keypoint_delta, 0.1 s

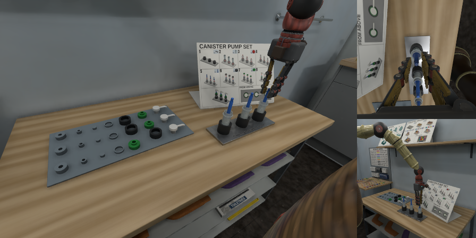R 369 252 581, 0 100 0, 49 0 -87, 26. Base. Camera 397, 3 57 82, 100 -6 0

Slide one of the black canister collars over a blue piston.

R499476499500499502500500501 B500500500
